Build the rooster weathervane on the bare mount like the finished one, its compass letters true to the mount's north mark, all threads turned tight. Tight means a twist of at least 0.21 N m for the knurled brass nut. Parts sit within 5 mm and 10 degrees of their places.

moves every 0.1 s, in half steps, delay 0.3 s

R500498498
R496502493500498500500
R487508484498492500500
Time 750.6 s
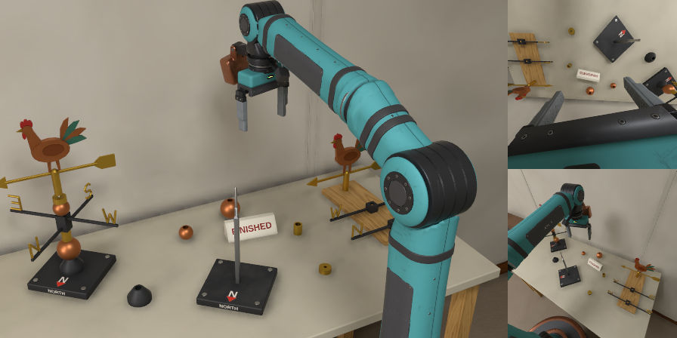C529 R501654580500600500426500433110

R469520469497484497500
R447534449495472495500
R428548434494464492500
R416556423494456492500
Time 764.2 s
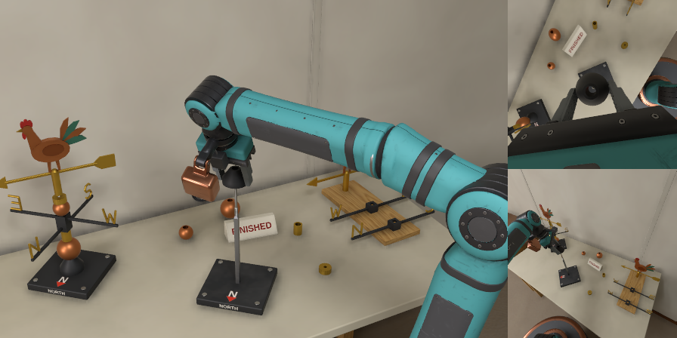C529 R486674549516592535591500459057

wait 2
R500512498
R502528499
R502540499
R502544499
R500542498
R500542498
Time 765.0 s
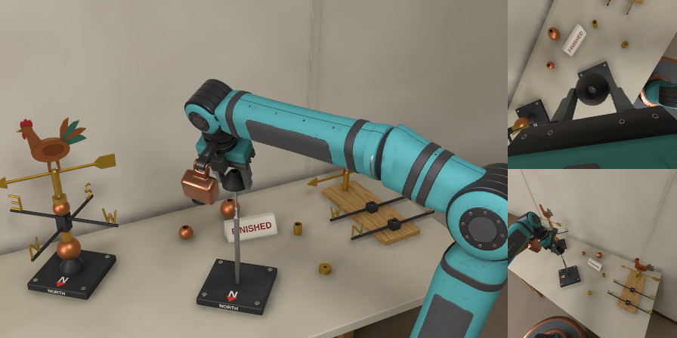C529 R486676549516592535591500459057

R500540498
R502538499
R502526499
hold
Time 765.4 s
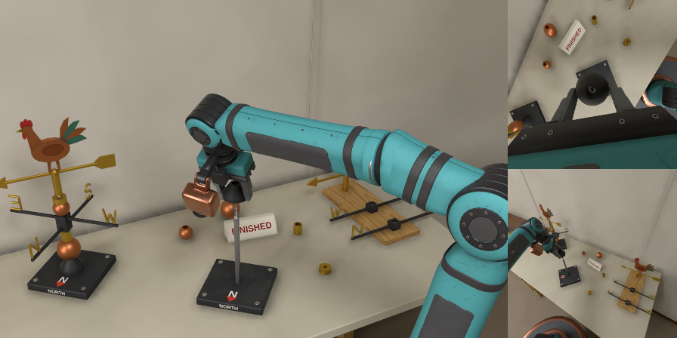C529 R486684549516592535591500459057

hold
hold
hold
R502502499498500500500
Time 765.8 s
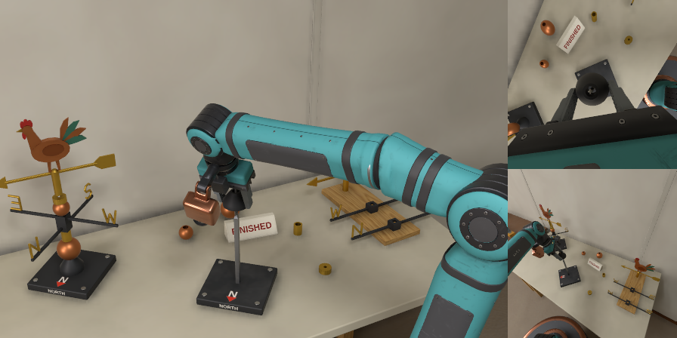C529 R486688549516592535591500459057

R502510499
R502538499499500498500
R502568499
R500596498
R500612498
R500620498
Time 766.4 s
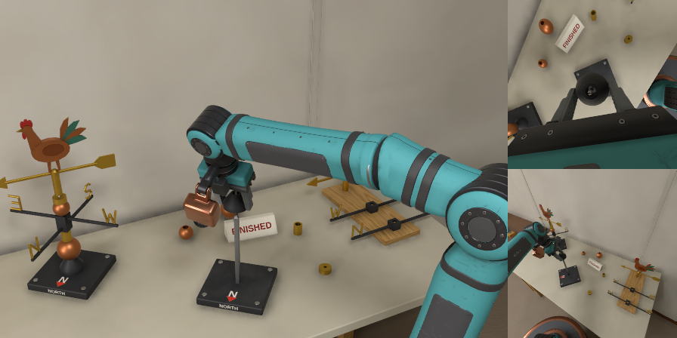C529 R486690549516593534591500459057

R502624499
R502626499
R502624499
R500610498
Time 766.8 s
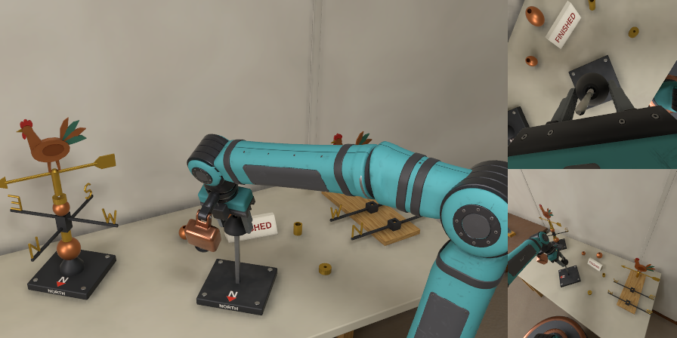C529 R486707549517592534591499458057

R500590498
R500568498
R502550499
R502540499
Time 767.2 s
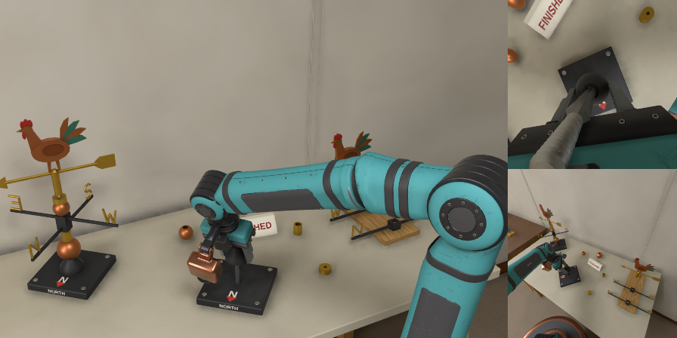C529 R486728549517592534591499458057

R502534499
R500534498
R500532498
R500522498
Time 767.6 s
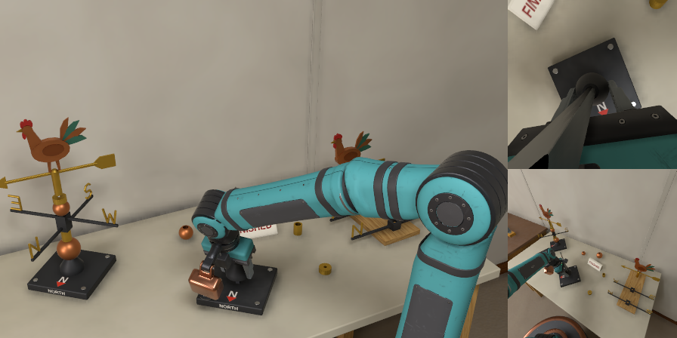C529 R486738549517592534591499459057

hold
hold
hold
R502500499500500500525
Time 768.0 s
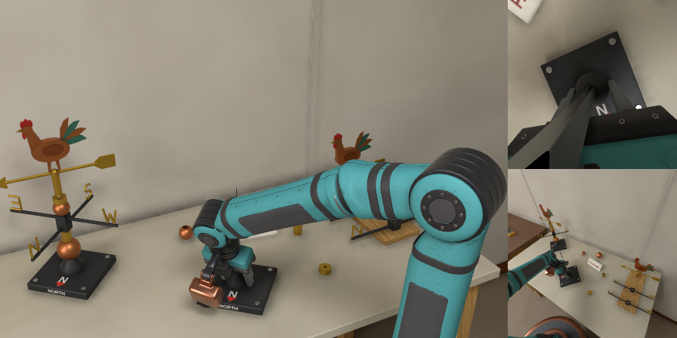C529 R486743549517592534591499459057

hold
hold
hold
R500492500
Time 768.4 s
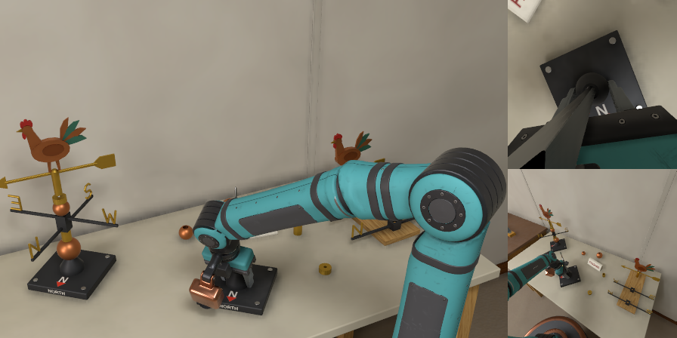C529 R486744549516592534591499459060

R500470500
R500440500
R502404500
R502376500
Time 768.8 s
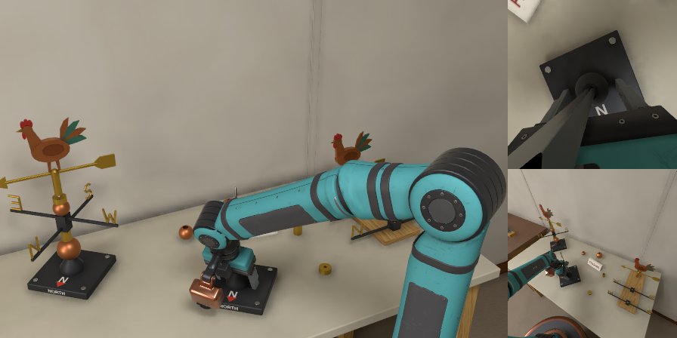C529 R486744549517592534591499459082

R501358502
R501352502
R500352508
R499352512500500500500
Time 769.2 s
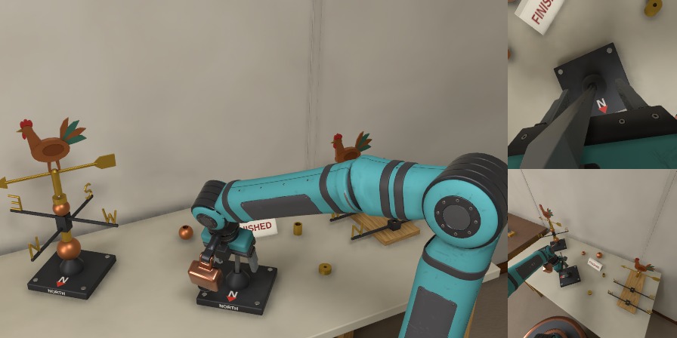C529 R486731549516592534591499459082

R497354522
R496362532
R494390548
R492424564
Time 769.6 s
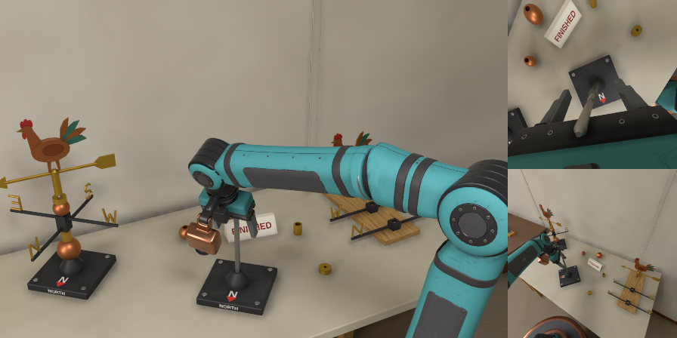C529 R486705550516593534591499459082

R483468582
R473504598
R464534610
R456556617500502500500
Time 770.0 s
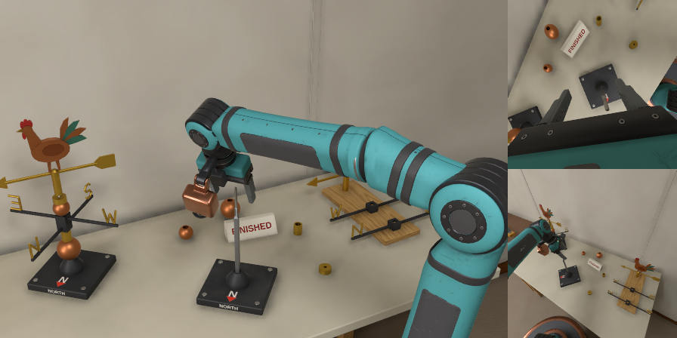C529 R485689556516593534591499459082

R448568615
R447576612
R448582609
R454586608
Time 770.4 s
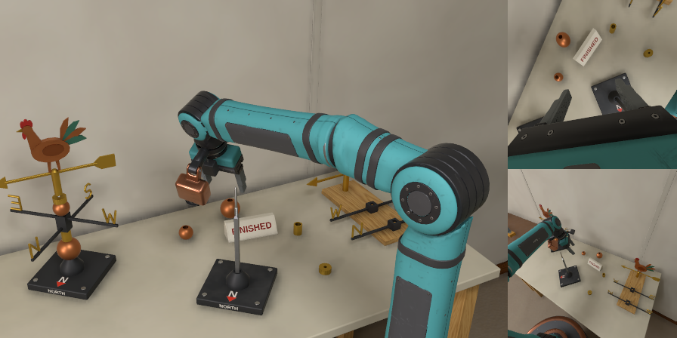C529 R478693576517593533591499458082

R468586611502502500500
R484586613
R504584616501504502500
R520580616
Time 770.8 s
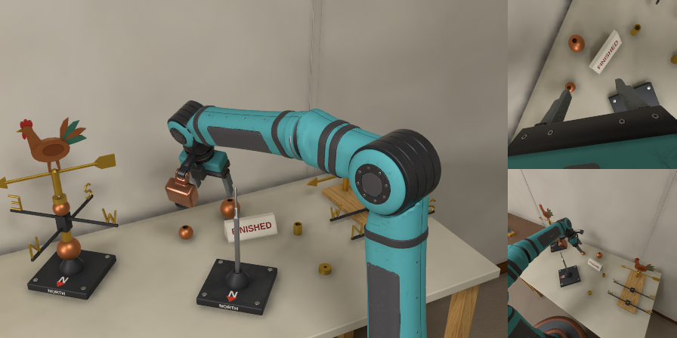C529 R470707594517593533591499458082

R539574615500504502500
R551568608
R552554589500504500500
R543540567
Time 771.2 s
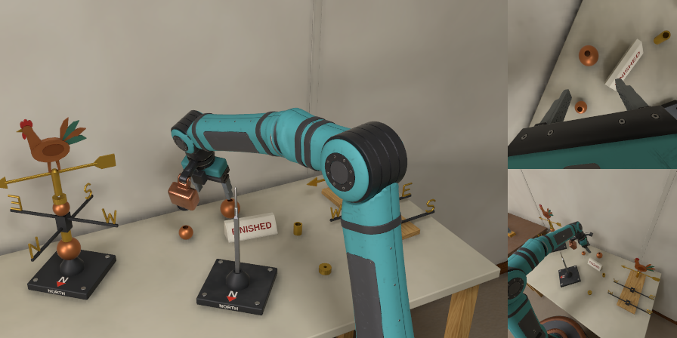C529 R470721613517593533590500456082

R527522540
hold
hold
hold
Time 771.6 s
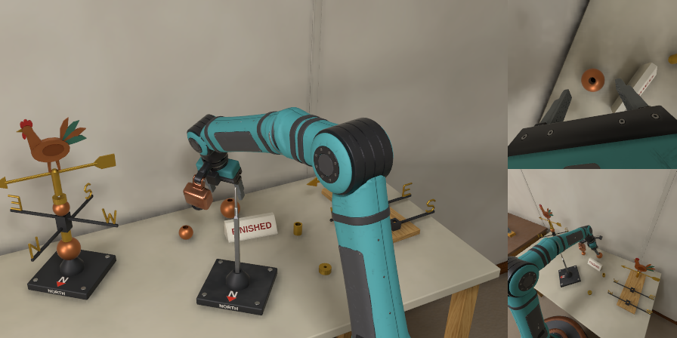C529 R477730627517593532589499454082

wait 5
R500516498
R500536500
R500556500
R500566500
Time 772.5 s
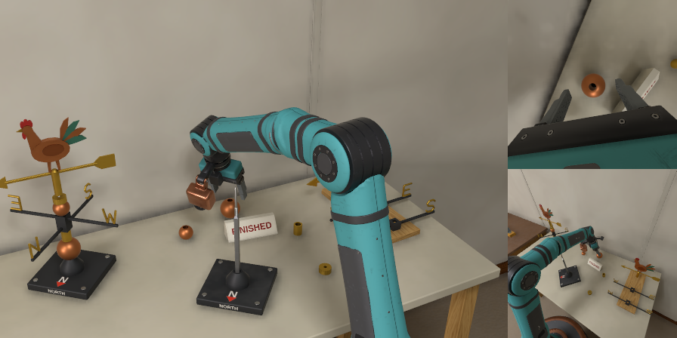C529 R478731629517593532589499454082

R500562500
R499552498
R499532498
R501516496500502502500
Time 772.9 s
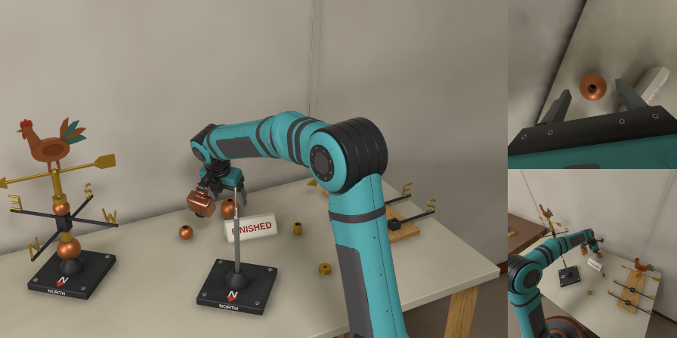C529 R478738629517593532589499454082

R500504498
hold
hold
R500496498500500500460
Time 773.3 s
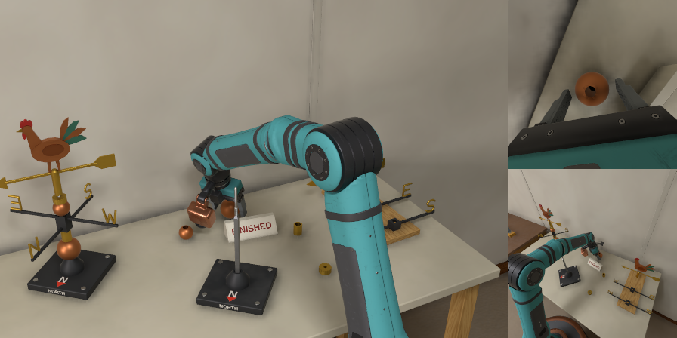C529 R478745629517593532589499454082

R500496498500500500460
R500496498502500500460
R500498498502500500460
R500498498500500500490
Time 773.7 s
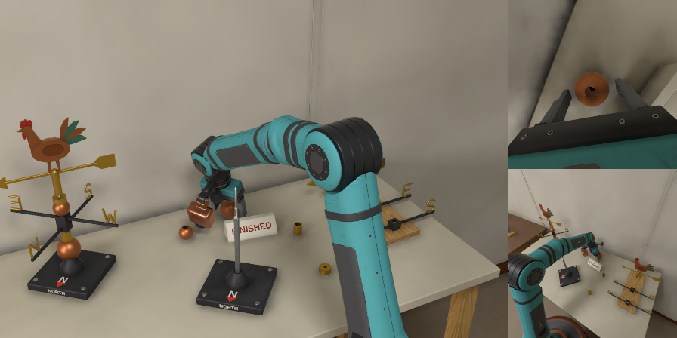C529 R478746629517593532589500453074

R500498498500500500490
R500498498500500500490
hold
hold
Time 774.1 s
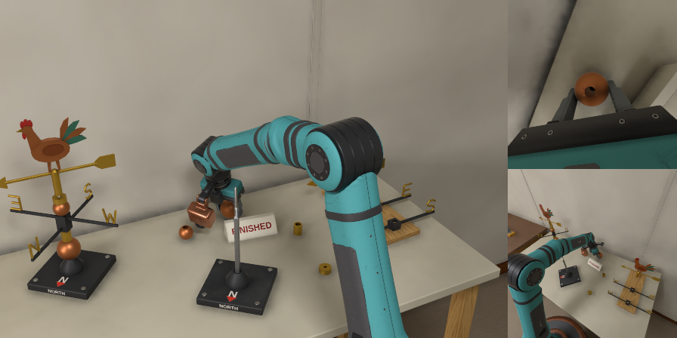C529 R478746629517593532588500453055

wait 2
R500472492
R502446482500504500500
R502416459500512500500
R506400436500520500500
R505394415500526500500
R508394403500530500500
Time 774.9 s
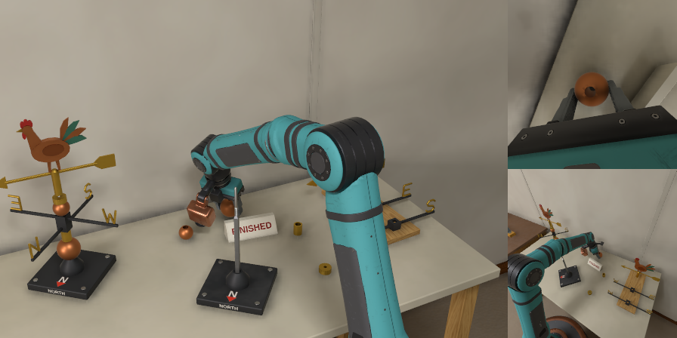C529 R478743628517593532588500453055

R508396397500532500500
R508396397500534500500
R508394397500532500500
R507392399498532500500
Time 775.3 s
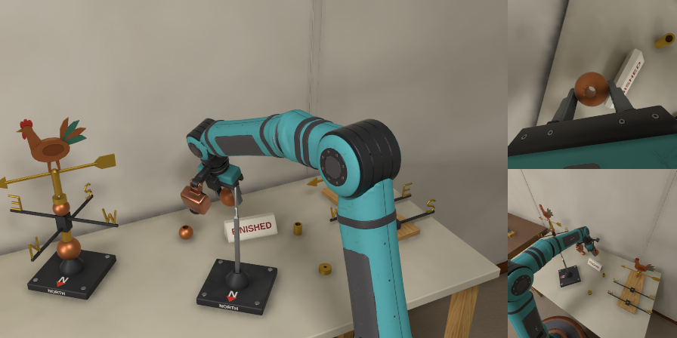C529 R479727616521593530582500442055

R507390401498532500500
R506388403498532500500
R508388405500532498500
R507388407500532498500
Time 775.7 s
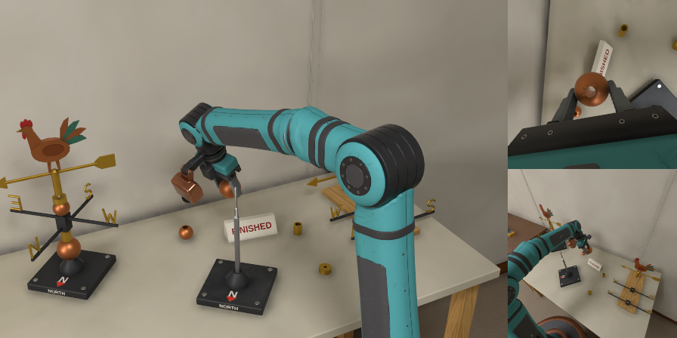C529 R480710600525593526570501429055

R508388405500532500500
R508390403498532500500
R510394397498532500500
R511404391498532500500
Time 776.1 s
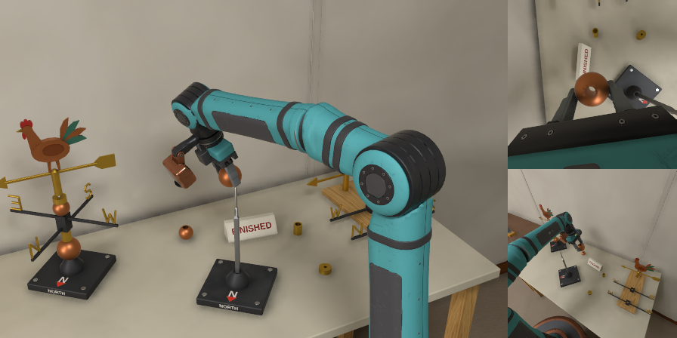C529 R481693585530593521556500417055

R515422384500530500500
R518446381500528500500
R518474395500522500500
R517496418498516500500
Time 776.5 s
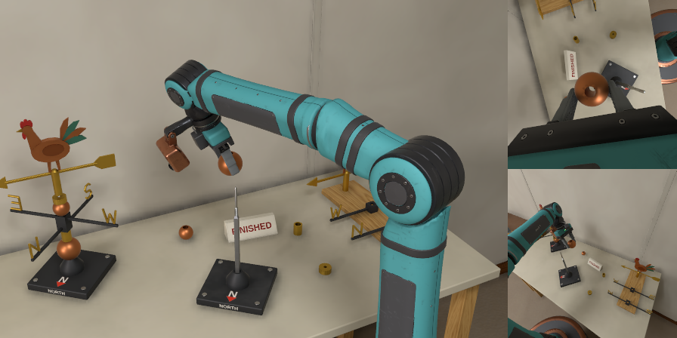C529 R482676569533593515541500409055

R511506449
hold
hold
R501498496
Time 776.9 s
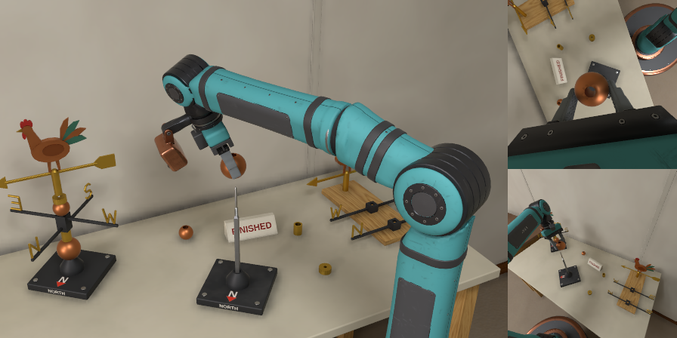C529 R485670552535593511529501404055

hold
hold
R502510499502500500500
R504524499
R504536499
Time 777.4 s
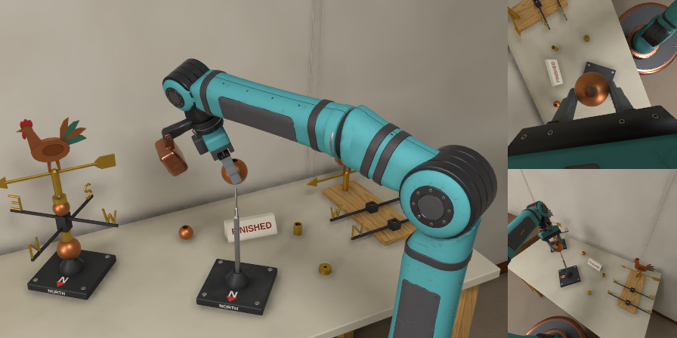C529 R485671549535593509527500404055

R502540499
R502540499
R500540498
R500548498
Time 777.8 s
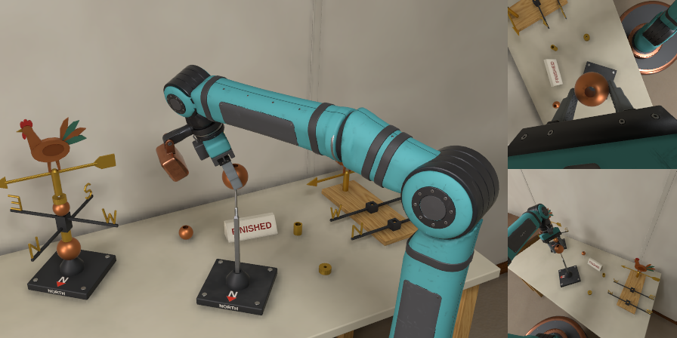C529 R486674549535593510527500404055

R500562498
R502584499
R502602499
R502616499
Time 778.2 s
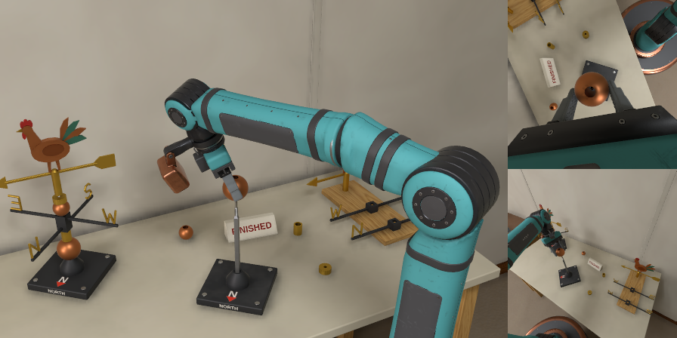C529 R486682548535593510527500404055

R500620498
R500622498
R502620499
R502606499
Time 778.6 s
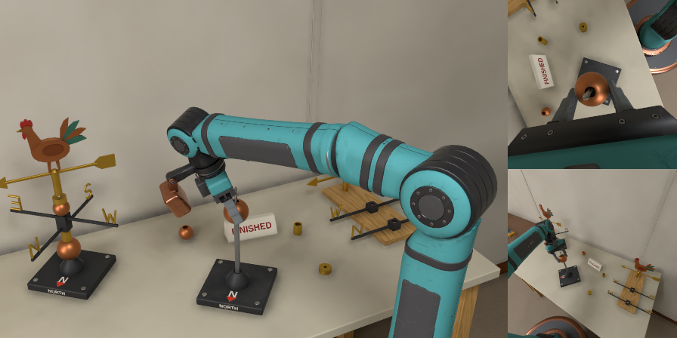C529 R486699549535593510527500404055

R502588499
R500564498
R500548498
R500538498
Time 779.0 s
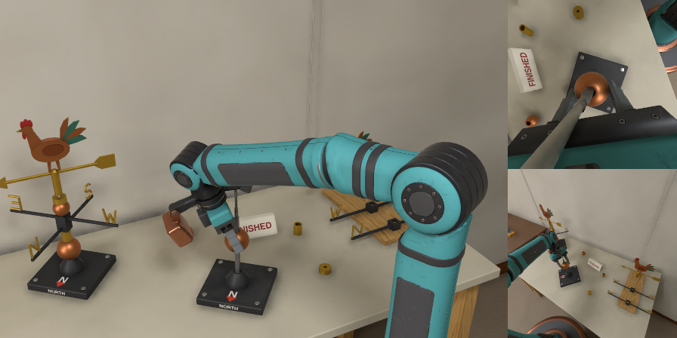C529 R486718549536593510527500404055

R502534499
R502532499
R502530499
R500520500
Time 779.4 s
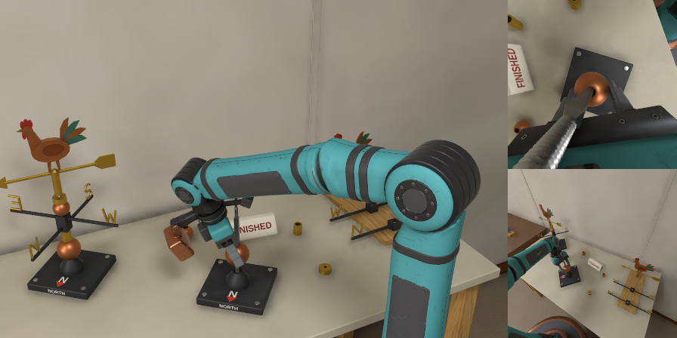C529 R486727548535593510527500404055

hold
hold
hold
R502498499
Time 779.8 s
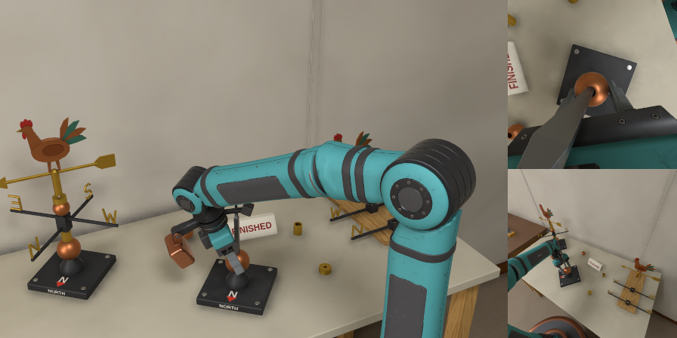C529 R486731549535593510527500404055

hold
hold
hold
R502498499
hold
hold
R502498500500500500527
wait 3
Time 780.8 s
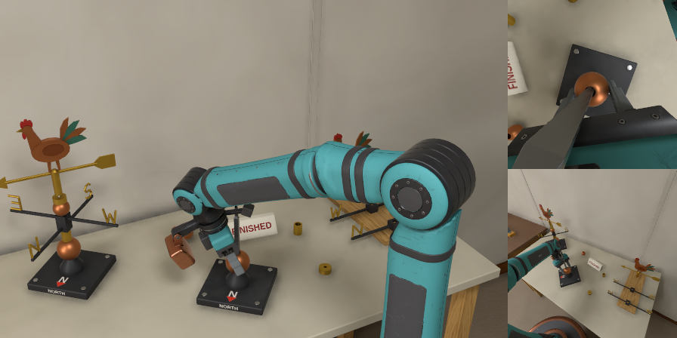C529 R486732548535593510527500404055

R502484499
R502458499
R502424499
R500392498
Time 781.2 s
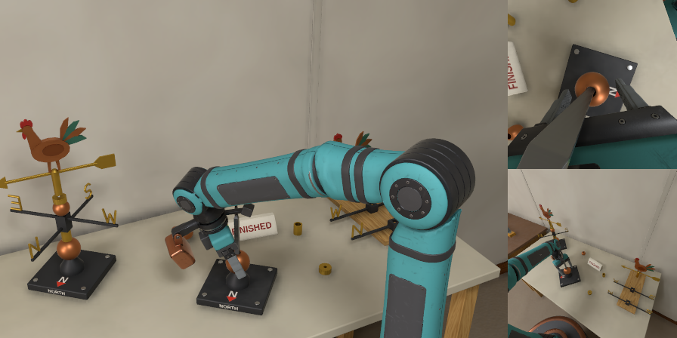C529 R486732549535593510527500404082

R502370500
R504358501500502500500
R509356504500506500500
R515354506500510500500
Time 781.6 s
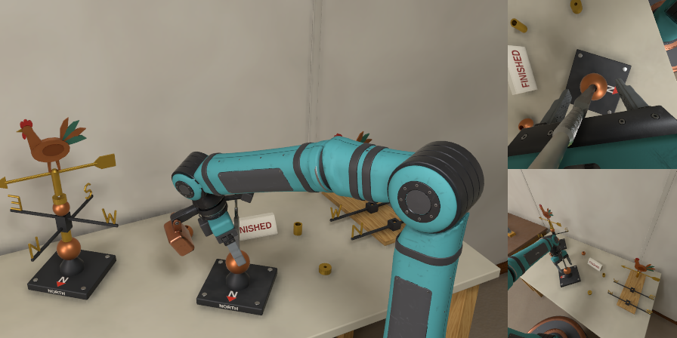C529 R486720549535593510527500404082

R524362510500516500500
R535376515500522498500
R546406522500530498500
R555442528500538498500
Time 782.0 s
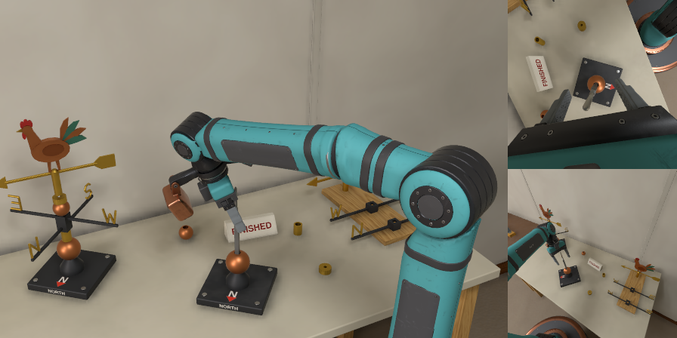C529 R487697549535593509524500403082

R564480533500544498500
R567514536500548498500
R571538539500548498500
R570552542500550498500
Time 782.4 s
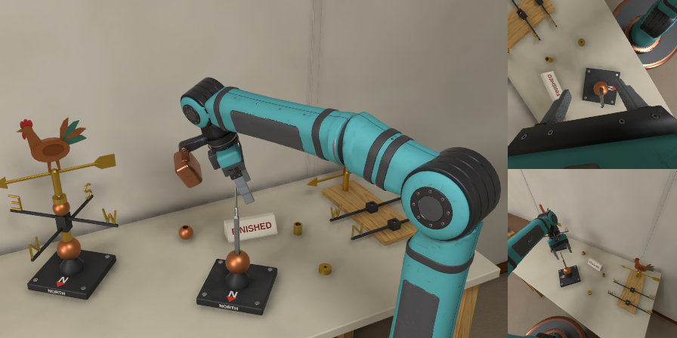C529 R494683553536593503507500400082

R566558550500550498466
R562558557500550498500
R557554570500548500500
R549550585500548500500
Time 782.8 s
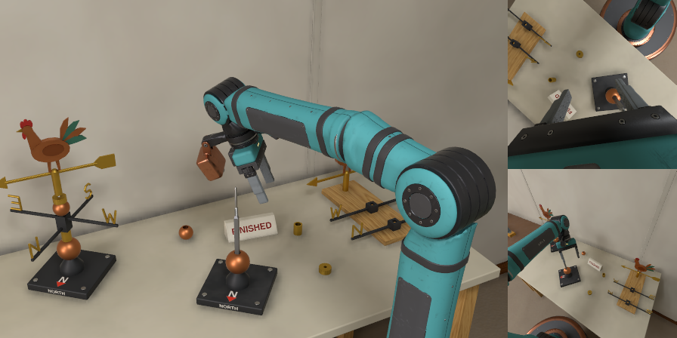C529 R505689560536593493479500402082

R539552599500548500500
R533558605500548498500
R529568604500548498500
R529580598500548498500
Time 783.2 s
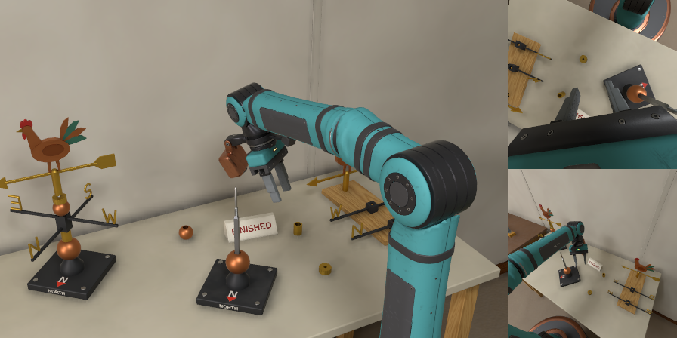C529 R514698571533593482453500412048

R531588590500550498500
R530596584500550500500
R530600578500548500500
R529600573500548500500
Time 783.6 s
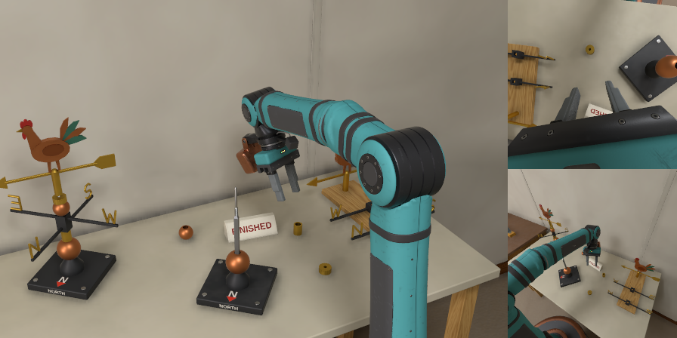C529 R518709588528592474431500428048

R527590565500542498500
R522574551502534499500
R514550533502524500500
R508526517
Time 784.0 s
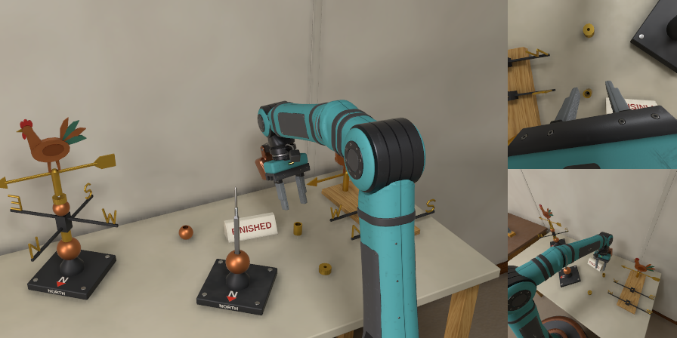C529 R523725602519592466414500449048

hold
hold
hold
hold
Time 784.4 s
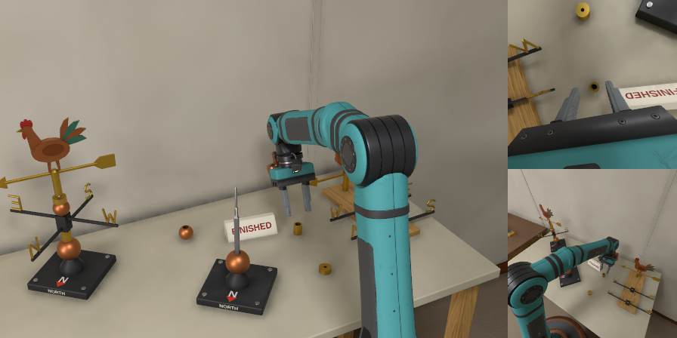C529 R526734607515592465408500461048

hold
R499498498
R497496497
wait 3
R500516498
R501534496
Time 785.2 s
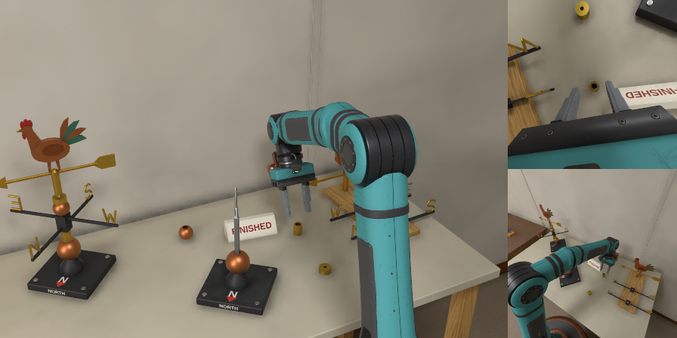C529 R525734607515592465408500462048

R501554496
R501560496
R500556498
R500548498
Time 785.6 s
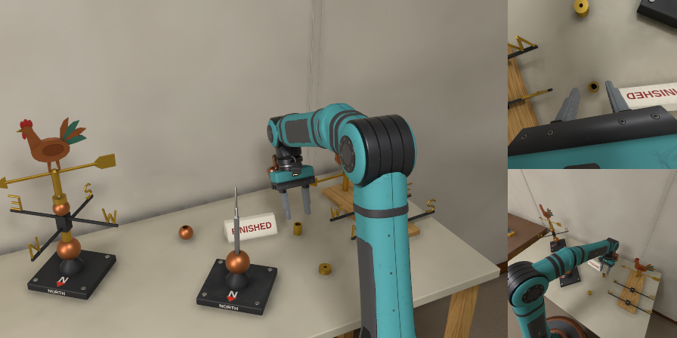C529 R525737607515592465408500462048

R500530498
R500514498
hold
hold
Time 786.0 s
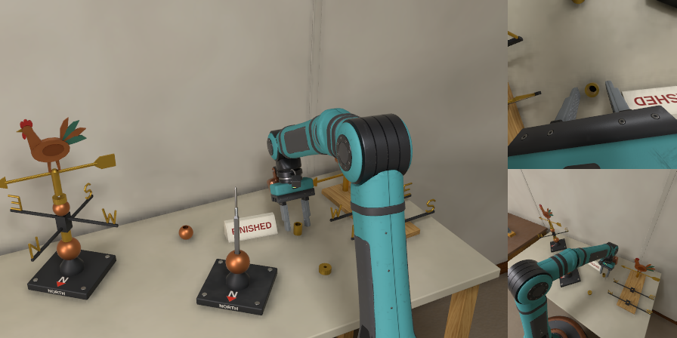C529 R525747607515592465408500462048

R500498498500500500460
R500498498500500500460
R500498498500500500460
R500496498500500500477
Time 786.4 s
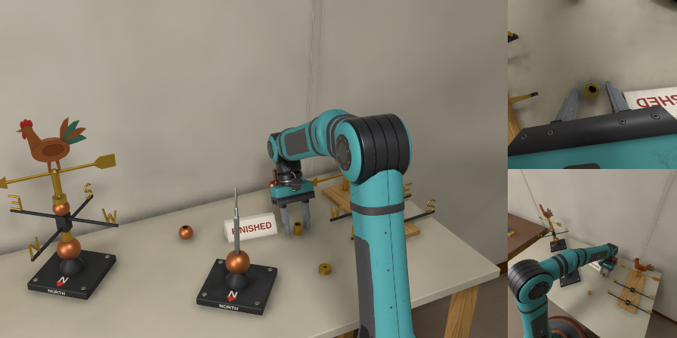C529 R526748607515592465408500462048

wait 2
R496472491
R490446481
R478418457
R467404436
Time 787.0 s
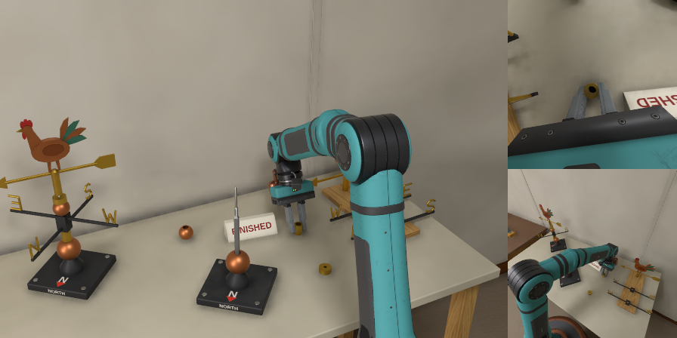C529 R526748607515592464408500462023

R457398417500504500500
R453396410500508500500
R452392412500516500500
R453388418500526500500
